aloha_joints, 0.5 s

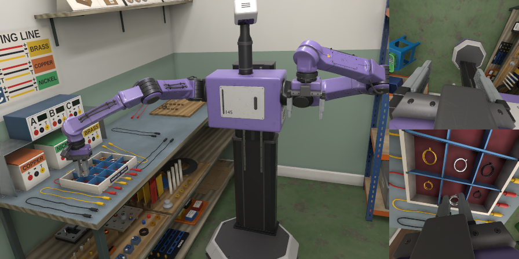R joints 108 13 -53 56 74 -82 126, 539 -584 65, 0 0 -100, -36 93 0, 20. L joints 152 77 66 130 0 -141 111, 317 280 301, 0 0 -100, 0 -100 0, 94. Torso joints 711. Base. Camera 1465 371 714, -85 -38 -37, -38 92 -8
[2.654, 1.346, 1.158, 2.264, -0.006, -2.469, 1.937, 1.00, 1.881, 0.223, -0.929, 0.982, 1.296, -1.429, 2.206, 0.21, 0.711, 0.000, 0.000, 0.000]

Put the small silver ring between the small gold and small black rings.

[2.654, 1.346, 1.158, 2.264, -0.006, -2.468, 1.937, 1.00, 1.814, 0.245, -0.898, 0.955, 1.298, -1.372, 2.183, 0.00, 0.711, 0.000, 0.000, 0.000]
